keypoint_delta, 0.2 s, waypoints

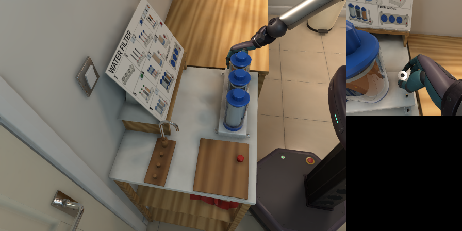R 199 801 802, -27 88 -40, -83 0 56, 14, tips 14 27 124, 16 67 125, 7 44 64, -10 41 57, -22 41 52. Base. Camera 868, -8 82 57, 100 9 0

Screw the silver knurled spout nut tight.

R517500481449501538485501535t504515496i501487496m500501499r499501500l500501499 B500500500
